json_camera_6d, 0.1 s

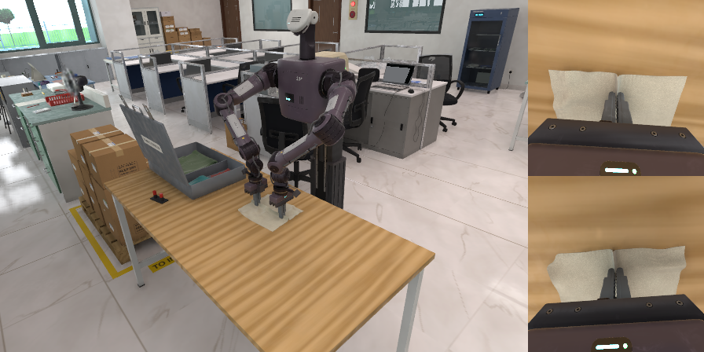R -33 132 1675, 6 90 44, 72 -34 60, 2. L 83 180 1565, 6 89 45, -73 34 -60, 2. Base. Camera 1674, -5 -89 -44
{"right": {"position": [-0.033, 0.132, 1.675], "rotation": [-0.687, -0.286, 0.668, 0.725, -0.342, 0.599], "gripper": 0.002}, "left": {"position": [0.083, 0.180, 1.565], "rotation": [0.686, 0.289, -0.667, -0.725, 0.343, -0.597], "gripper": 0.002}, "base": [0.000, 0.000, 0.000]}

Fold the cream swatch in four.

{"right": {"position": [-0.034, 0.132, 1.676], "rotation": [-0.687, -0.286, 0.668, 0.724, -0.340, 0.600], "gripper": 0.000}, "left": {"position": [0.085, 0.181, 1.565], "rotation": [0.686, 0.289, -0.668, -0.725, 0.347, -0.595], "gripper": 0.000}, "base": [0.000, 0.000, 0.000]}
